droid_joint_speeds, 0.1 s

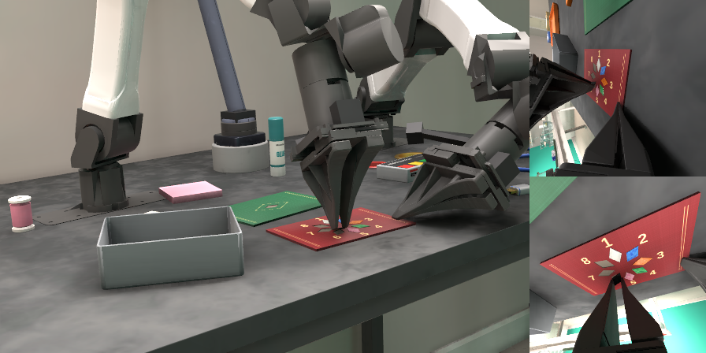R joints 23 14 113 33 108 40, 410 -180 18, 42 -15 -90, 35 94 0, 11. L joints 31 63 52 46 37 24, 430 -91 11, -23 -79 -57, 17 55 -82, 0. Camera 947 -734 236, -75 62 -21, 65 76 -5

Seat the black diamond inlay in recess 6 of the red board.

[0.00, -0.01, 0.01, -0.01, 0.00, 0.00, 0.66, 0.00, 0.00, 0.00, 0.00, 0.00, 0.00, 1.00]
